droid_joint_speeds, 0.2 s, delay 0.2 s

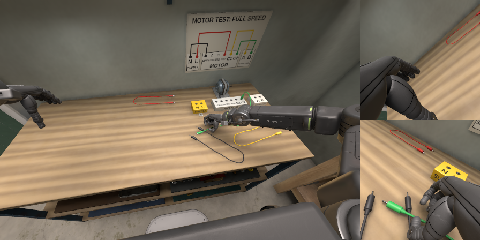R joints 84 62 -117 102 -97 16 -148, 505 -213 28, -11 39 -91, 96 28 0, 13, tips 14 21 90, 14 57 91, 5 36 62, -8 34 55, -18 33 50. L joints 142 83 -126 123 80 -71 42, 458 337 286, 0 0 -100, -100 0 0, 81, tips 13 10 103, 18 -89 104, 3 -90 105, -11 -90 102, -24 -88 86. Torso joints 707. Base. Head -9 50. Camera 129 -12 573, 63 -10 -77, -15 -99 0

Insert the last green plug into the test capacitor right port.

[-0.45, -0.09, 0.45, 0.18, -1.24, 0.26, 1.22, 0.87, -0.004, -0.024, 0.013, -0.003, 0.019, 0.013, 0.000, 0.000, 0.007, 0.000, 0.000, 0.010, 0.000, 0.000, 0.000, 0.00, 0.00, 0.00, 0.00, 0.00, 0.00, 0.00, 0.00, 0.000, 0.000, 0.000, 0.000, 0.000, 0.000, 0.000, 0.000, 0.000, 0.000, 0.000, 0.000, 0.000, 0.000, 0.000, 0.000, 0.000, 0.000, 0.00, 0.00, 0.00]
